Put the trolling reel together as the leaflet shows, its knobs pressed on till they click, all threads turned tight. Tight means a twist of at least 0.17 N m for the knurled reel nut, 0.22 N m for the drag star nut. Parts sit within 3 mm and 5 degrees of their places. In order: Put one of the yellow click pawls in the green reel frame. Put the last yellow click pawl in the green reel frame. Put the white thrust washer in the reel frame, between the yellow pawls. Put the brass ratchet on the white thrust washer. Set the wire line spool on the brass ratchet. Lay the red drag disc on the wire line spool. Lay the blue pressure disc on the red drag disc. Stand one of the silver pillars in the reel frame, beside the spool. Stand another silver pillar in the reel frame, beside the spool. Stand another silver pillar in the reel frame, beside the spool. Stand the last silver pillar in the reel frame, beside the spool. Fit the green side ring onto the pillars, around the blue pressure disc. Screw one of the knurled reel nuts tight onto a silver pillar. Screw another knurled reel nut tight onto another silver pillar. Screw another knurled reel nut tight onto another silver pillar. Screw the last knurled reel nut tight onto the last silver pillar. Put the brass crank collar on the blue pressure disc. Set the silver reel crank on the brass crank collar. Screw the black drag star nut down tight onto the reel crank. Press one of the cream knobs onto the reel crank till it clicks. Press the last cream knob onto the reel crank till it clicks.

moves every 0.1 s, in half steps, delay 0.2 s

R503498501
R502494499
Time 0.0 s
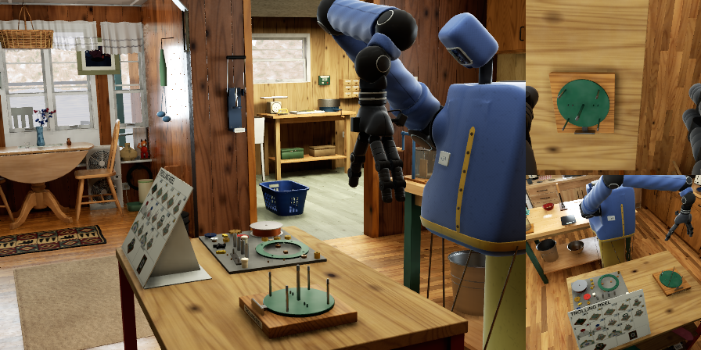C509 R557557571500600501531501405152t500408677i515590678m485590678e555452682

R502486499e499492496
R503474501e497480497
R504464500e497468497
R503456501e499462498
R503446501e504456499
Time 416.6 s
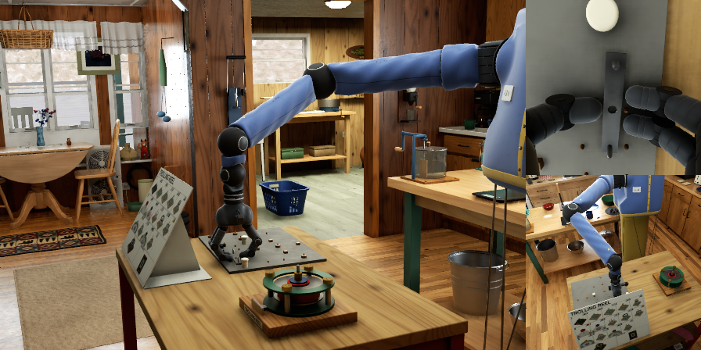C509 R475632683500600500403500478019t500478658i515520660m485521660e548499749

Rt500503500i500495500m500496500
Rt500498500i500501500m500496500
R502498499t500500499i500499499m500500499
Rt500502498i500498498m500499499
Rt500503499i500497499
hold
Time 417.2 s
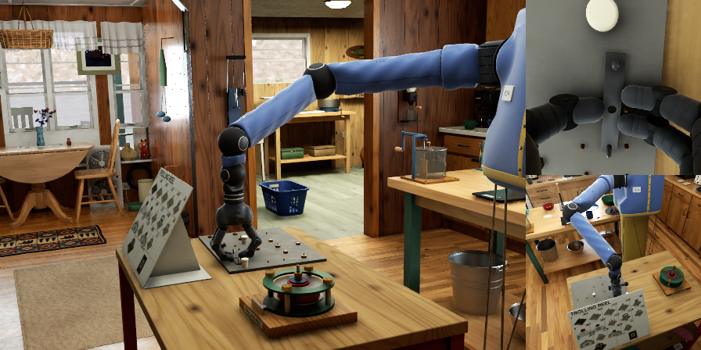C509 R475632683500600500403500478013t500481658i515516660m485516659e548499749

hold
R502488499
R503476497m500498500
R504458492t500502499
R508444482500498500500t500503499i500497499m500497499
R525444448500496500500t500504499i500496499
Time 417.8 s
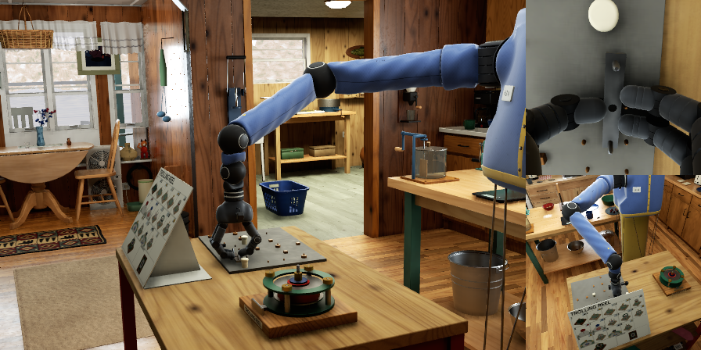C509 R475628682500600500403500478011t500482658i515516660m485515659e548497750

R541454408500494500500t500504498m500498499e482484464
R549464386500492500500t500504498i500496498m500497499e474486448
R550468381502492499500t500503499i500497499e473490438
R552470381501492497500t500501502i500498501m500499501e473496433
R552468381499492498500t500502503i500497502m500497502e473496433
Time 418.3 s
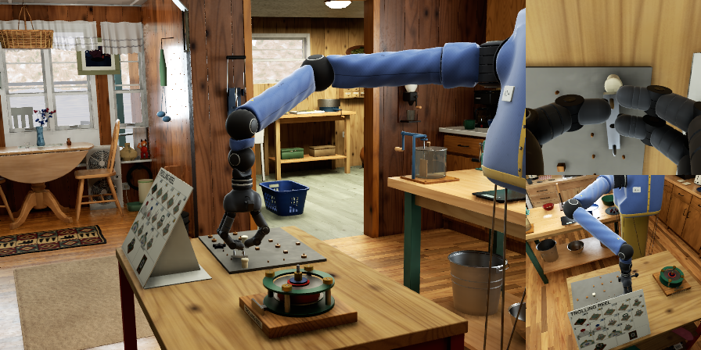C509 R484617660499600500404499472002t500487656i515511658m485511658e545491741

R552466382499492498500t500503502i500497502e475478426
R548470395500494500500t500504501i500497501m500496501e478462423
R528486438t500502499i500498499m500499499e487478454
Rt500505497i500495498m500496498e496496484
Rt500508495i500493496m500494496
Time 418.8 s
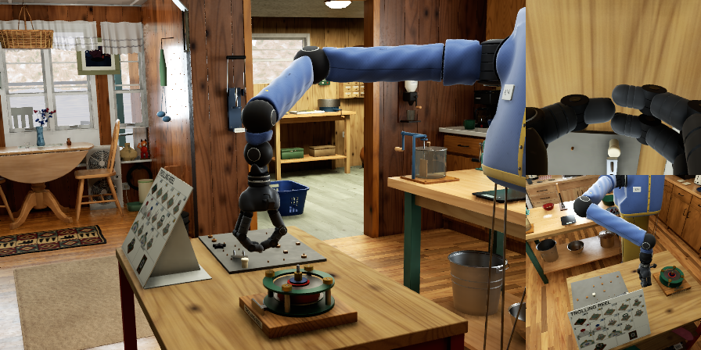C509 R495611633499600501406500467000t500491659i515507660m485508660e539485724

Rm500494497
Rt500504498i500496498m500496499
R503496497t500500501i500499500m500499501
Rt500499501i500500501m500501501
hold
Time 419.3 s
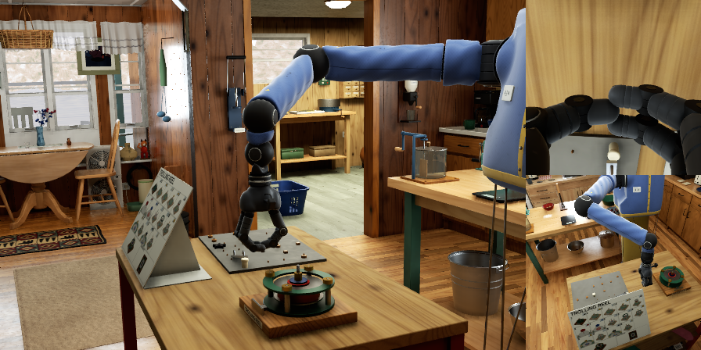C509 R495611634500600500406500467000t500493657i515505659m485506659e539485724

R502498499
hold
hold
Rm500499500
hold
